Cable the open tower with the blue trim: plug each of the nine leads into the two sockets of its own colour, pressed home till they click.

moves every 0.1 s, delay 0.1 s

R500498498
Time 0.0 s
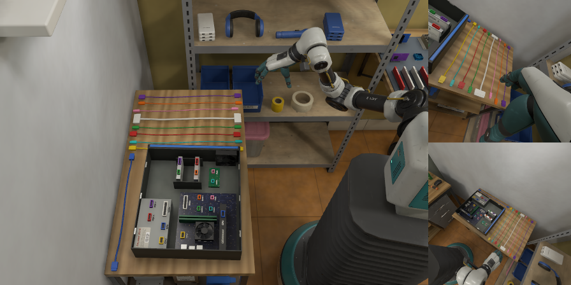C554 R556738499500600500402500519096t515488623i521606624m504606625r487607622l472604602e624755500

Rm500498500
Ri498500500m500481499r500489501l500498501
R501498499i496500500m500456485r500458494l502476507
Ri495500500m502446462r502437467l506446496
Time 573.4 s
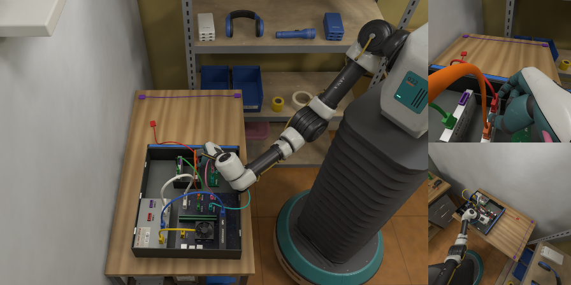C554 R486782441444583508509497600020t514523624i515571626m507544572r490541565l478539556e581735448

R501494500i500499500m499500502l500500502
R501491500
R501486500l500500502
R501483502
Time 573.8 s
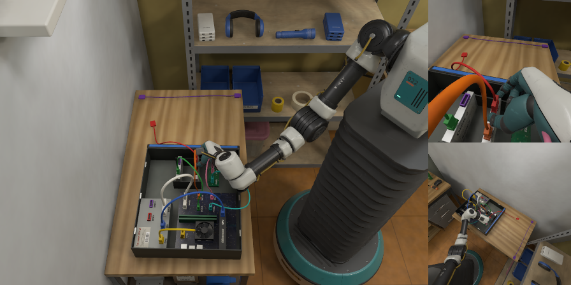C554 R486780441444583508509497600018t515524625i515570626m506544574r490541566l478539558e581735448

R499480509
R498481518
R498483523
R498483524
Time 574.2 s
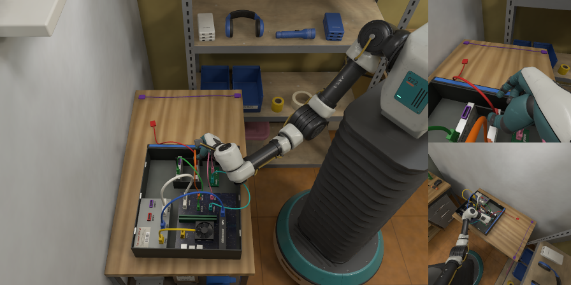C554 R485773446444583508509497600019t515523625i515570626m506544574r490541566l478540559e581737451

R497482523
R497483522t501504499
R499489514t501504499
hold
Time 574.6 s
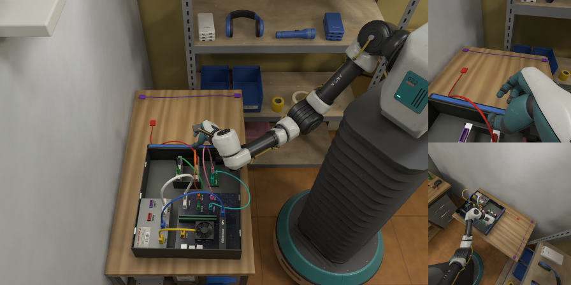C554 R483766455444583508509497600019t515523624i515570626m506544574r490541566l478540559e580738458

hold
Rt500500501
hold
Rt500499500
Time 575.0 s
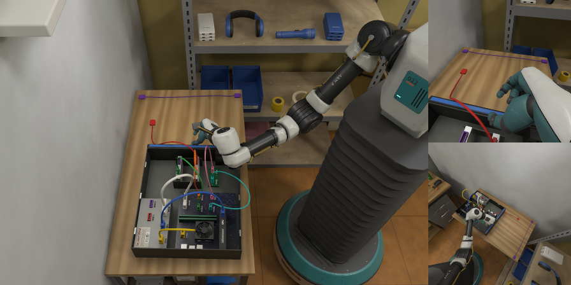C554 R483766456444583508509497600018t515524625i515570626m506544574r490541566l478540559e580738459

hold
R500496506500499500500t500499500i500501500
R498493516501498499500
R496496527503493495500
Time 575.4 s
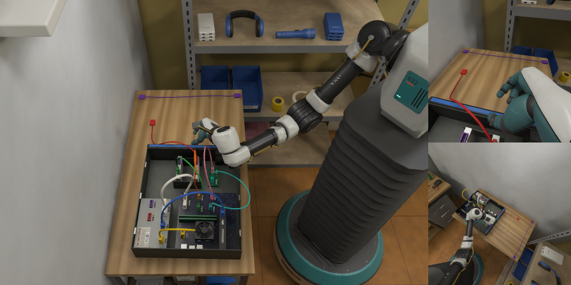C554 R483766457444583508508497600019t515523624i515571626m506544574r490541566l478540559e580739460

R496505533506486490500
R497514535509481487500
R499518534511478485500
R500519532513476484500
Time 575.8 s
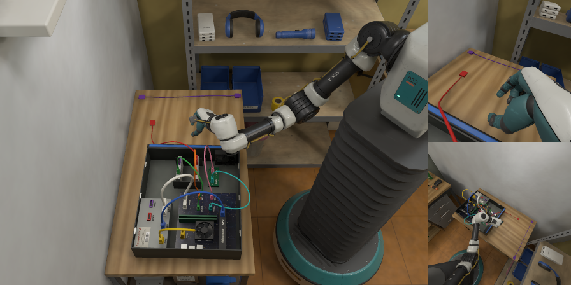C554 R481769470455589506487487598019t515523625i515571626m506544575r490541566l478540559e580740471

R502517531514476484500
R503515531514476485500
R503513530513476485500
R503512530514476485500
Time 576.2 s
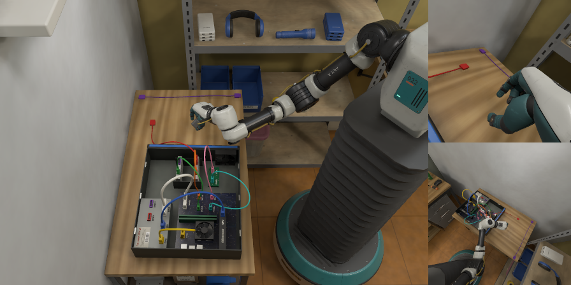C554 R482777484474596512451476584019t515523625i515571626m506544575r490541566l478540559e582742485

R504510529515475486500
R505508529515475486500
R505506527515476487500
R504504526515476487500
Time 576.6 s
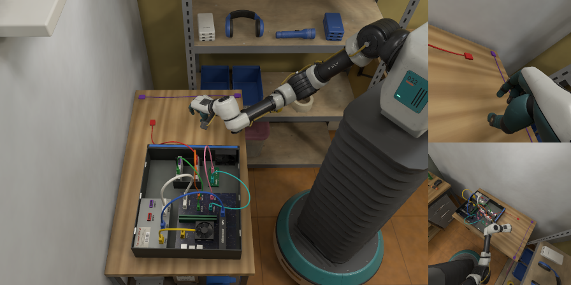C554 R483782497487596525421475556019t515523625i515571626m506544575r490541566l478540559e585740499

R504503525516475487500
R504501524516475488500
R504500523516475488500
R504499521516476489500
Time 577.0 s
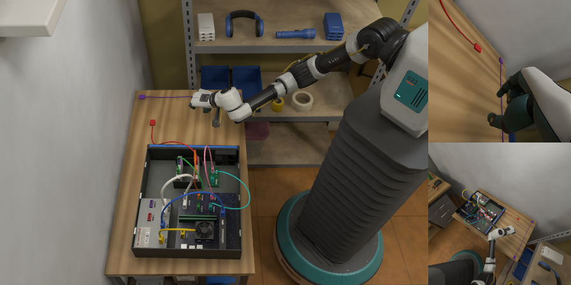C554 R485783508492590543403482519019t515523625i515571626m506544575r490541566l478540559e587736511

R503498518515478490500
R503498514513481492500
R502498510510485494500
R501498506506491496500
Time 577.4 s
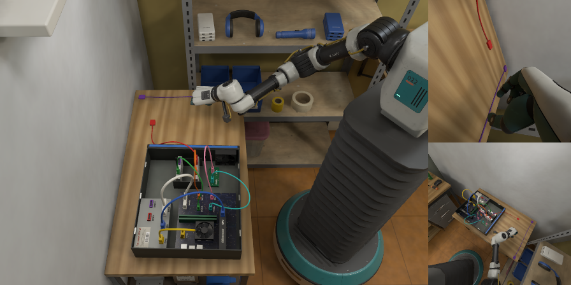C554 R486783516488581557401495487019t515523625i515571626m506544575r490541566l478540559e589732521

R501498502503496498500
hold
hold
hold
hold
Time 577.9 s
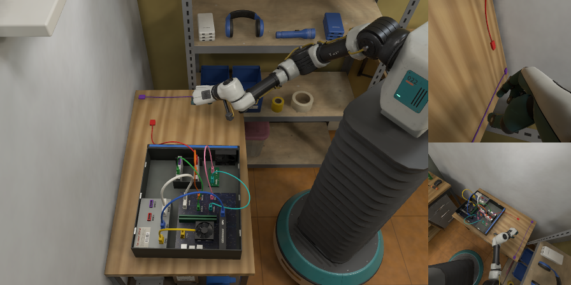C554 R486783517487579560402498481019t515523625i515571626m506544575r490541566l478540559e589730523

hold
R500499499
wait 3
B502497501
B509489505
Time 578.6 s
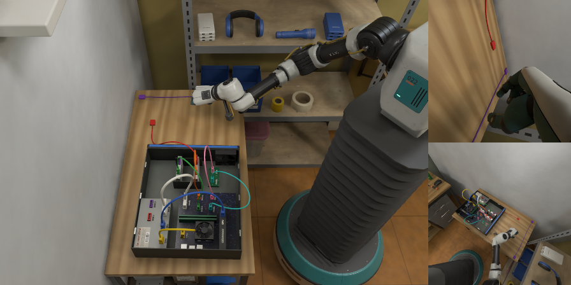C554 R486783517487579560402498481019t515523625i515571626m506544575r490541566l478540559e589730523

B518477511
R496501499 B527466516
R494503499 B534458519
B538453521
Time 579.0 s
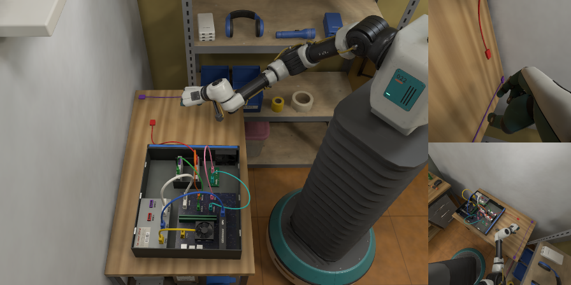C554 R471782513484579559403497478019t515523625i515571626m506544575r490541566l478540559e576730522

B538453522
B535456521
B530462518
B522472513
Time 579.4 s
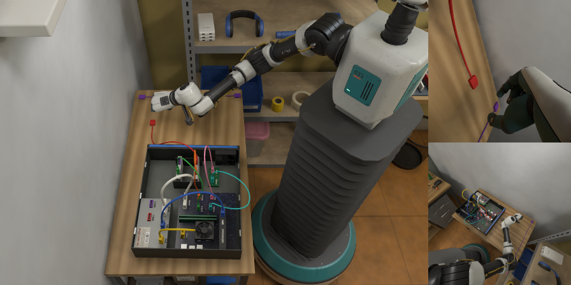C554 R442784507482579558404498472019t515523625i515571626m506544575r490541566l478540559e548730523

B513485508
hold
hold
hold
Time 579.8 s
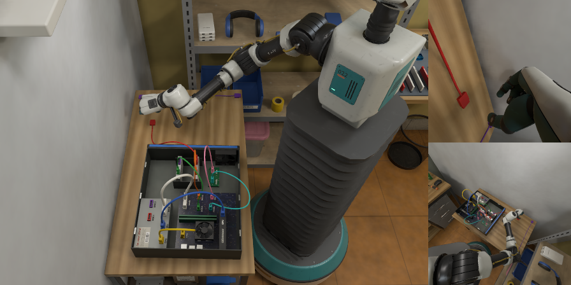C554 R434783504480579558405498470019t515523625i515571626m506544575r490541566l478540559e536730523

hold
hold
hold
hold
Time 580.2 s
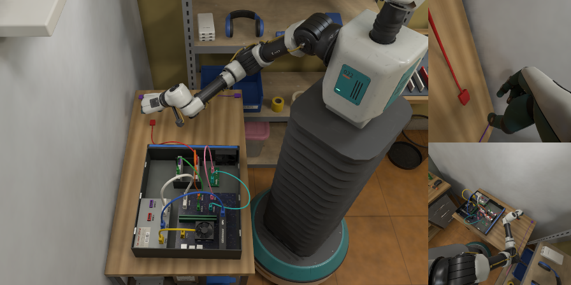C554 R434783505480579558405498470019t515523625i515571626m506544575r490541566l478540559e536730522

hold
hold
hold
R500504500
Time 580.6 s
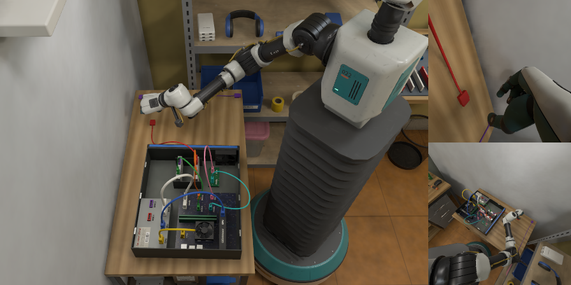C554 R434783505480579558405498470019t515523625i515571626m506544575r490541566l478540559e536730522

R499511500
R500515497
R502514495501500500500
R502509497
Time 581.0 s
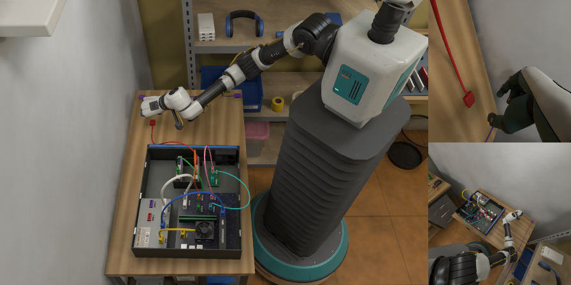C554 R434788504480579558405498470019t515523625i515571626m506544575r490541566l478540559e537732520

hold
hold
R501498499
R501499499t500499500i500501500
R499504499
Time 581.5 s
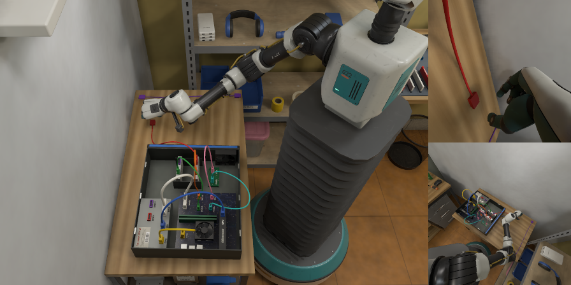C554 R434789504480579559405498470019t515523625i515571626m506544575r490541566l478540559e537734517

R498509499500501501500
R498515498
R498518497499501500500
R499519496
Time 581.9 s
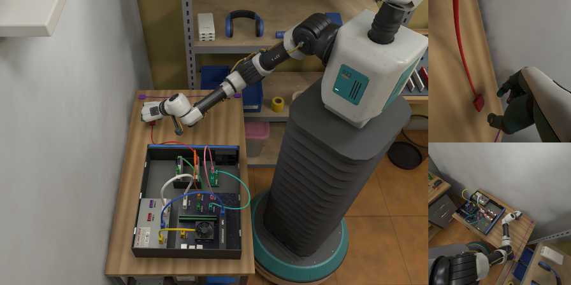C554 R433795504480579559404498471020t515522625i515572626m506544575r490541566l478540559e537736514

R500515496
R502512496
R502508497
R502504498
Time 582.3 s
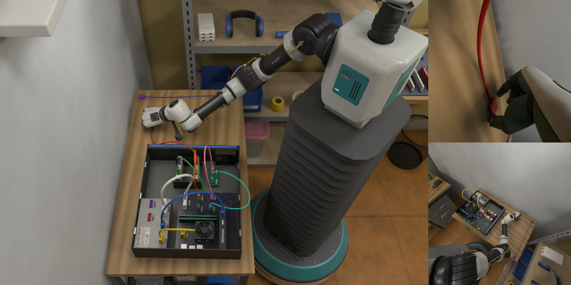C554 R433801502481579558404498472020t515522625i515572626m506544575r490541566l478540559e537739508

hold
hold
R502502502500501500500t503502500i500498500
R502503504i500497500
R503503505
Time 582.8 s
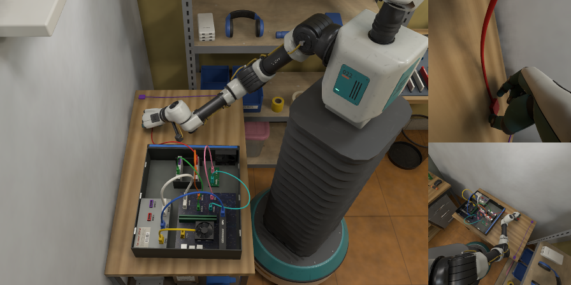C554 R433802502481579558404497472020t513523624i515572626m506544575r490541566l478540559e537739507

R502503504i500497499
Rt504501500i500497499
Rt504500500i500497499
Rt505500500
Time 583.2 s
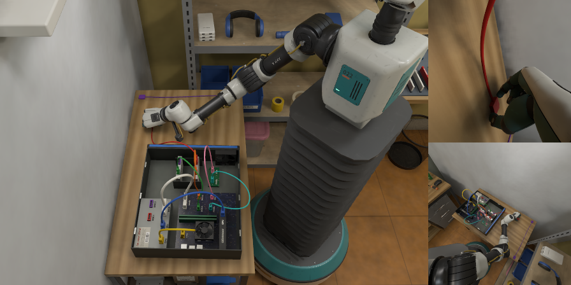C554 R433802503481579559404498472017t513524624i515569625m506544574r490541566l478540559e537739507

hold
Rt504504500i500496500
Rt503504501
Rt502504501
Rt502504500i500496500
Rt502506500i500496500
Rt503506500i501495500
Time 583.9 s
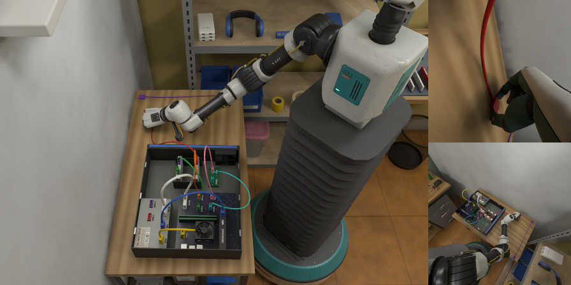C554 R433802503481579559404497472014t512526625i515567625m506544574r490541566l478540559e537739507

Rt503506500i501495500
Rt503504499i501496499
Rt503508498i501492498m500500498r500500498l501500499
Rt504511497i502489497m500500497r500500497l501500497
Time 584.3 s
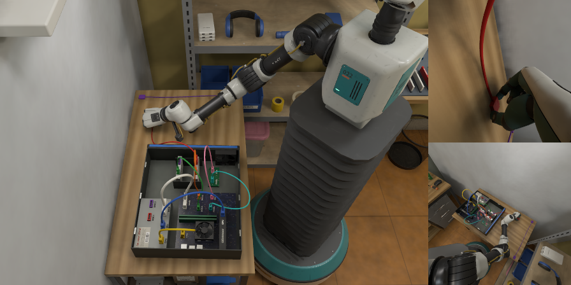C554 R433802503480579558404497472011t512529625i515566626m506544574r490541566l478540559e537739507

hold
Rt503511497i502489497m500500497r500500497l501500497
Rm500500497r500500497
Rm500500497l500500498
Rm500500497r500500497l500500498
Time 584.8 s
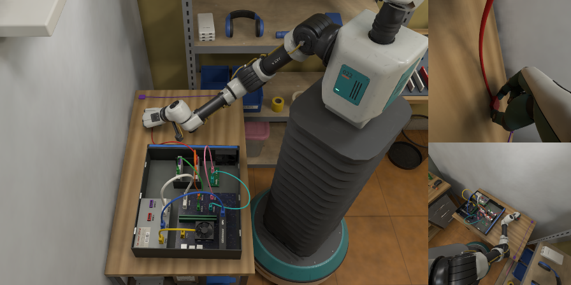C554 R433802503480579558404497472009t513530624i515565625m506544570r490540561l479540555e537739507

R501499499500500500500
R501498500t503510498m500500497r500501497l500501498
R502498501500500499500
R503494501m500500497r500501498l500501498
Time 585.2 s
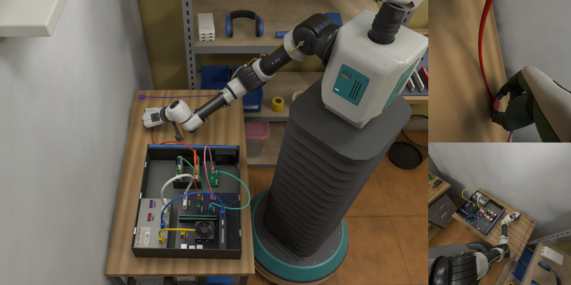C554 R433802503480579558404497472009t513530624i515565625m506544566r490541558l479540553e538739508

R502490500t502507498i501492498r500501498
R501485500t501504499i500495499r500501500l500501500
R500484499m500500502r500500501l500500502
R501488500t500505499r500500502
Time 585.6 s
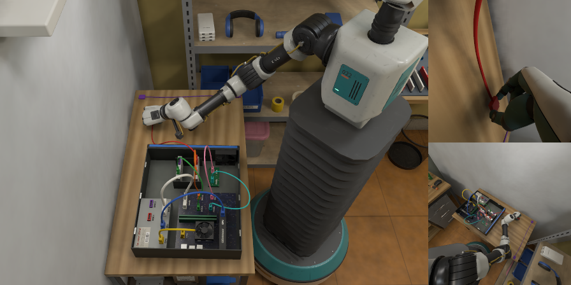C554 R434798503481579558404498472010t514529625i515565625m506544564r490542557l478541552e538738510

Rm500500503r500500502l501499502
R501498500
hold
hold
hold
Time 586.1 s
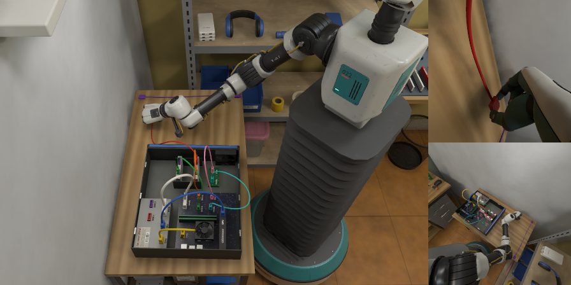C554 R434796503481579558404498472010t514529625i515565625m506544567r490542559l479540554e538737512

R498498497504495500500
R494498494507490501500
R493499493508487501500
R493500493508487502500
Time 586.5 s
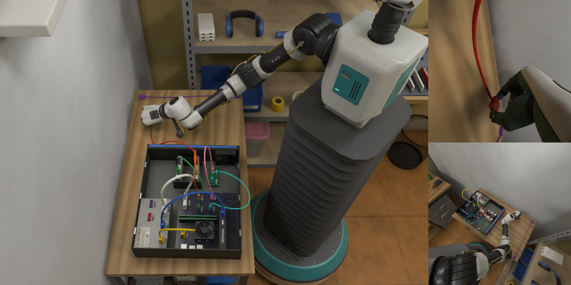C554 R432796502475575561407499464010t514529625i515565625m506544567r490542559l479540554e538738511

R492502493508487503500
R492504493508488504500
R492506493508488505500
R493508493508489505500
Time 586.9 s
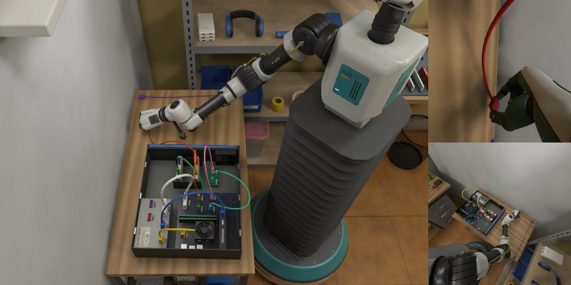C554 R427797500461566564415500447010t514529625i515565625m506544567r490542559l479540554e538739508

R495510494506491504500
R497511495504493503500
R500509497502495502500
R501505498
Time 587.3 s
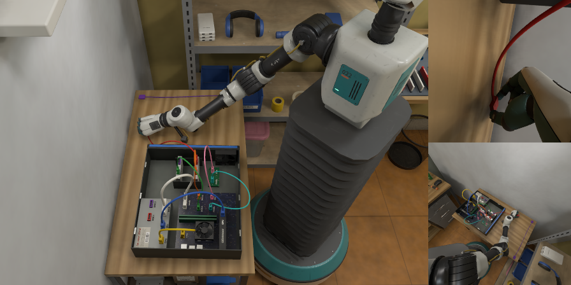C554 R425802498450559564422501438010t513529625i515565625m506544567r490542559l479540554e537740505

Rt500507498i501495499r500500501
Rt500508498i501494499r499500500
Rt501508498i502492498m500500499r500500499l500500499
Rt501509498i501491498m500501498r500500498
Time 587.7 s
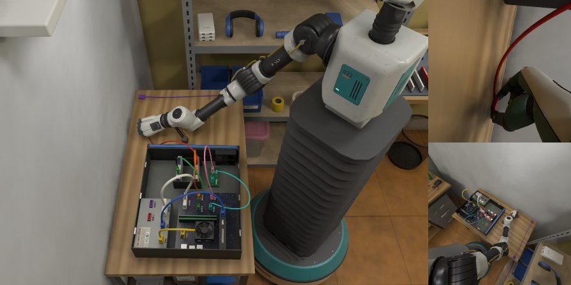C554 R425802498448558563423500437010t512529624i515565625m506544567r490542560l479540554e536739504

Rt502510497i502490497m500501498r500501498l500501498
Rt502511497i502490497m500501498r500501498
Rm500500498r500501498l500501498
R502499500
R502495500m500500499
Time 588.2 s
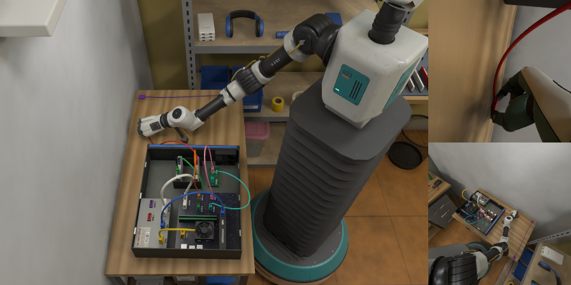C554 R425802497448558563423500437010t512529624i515564625m506545564r490543557l478542551e536739504

R501483500499500499500
R501470499499499499500t501509498i501492498
R501466496497496497500t501506499i500495499m500500501
R502472494495492494500t501505499i500496499m500500502r500499502l501499502
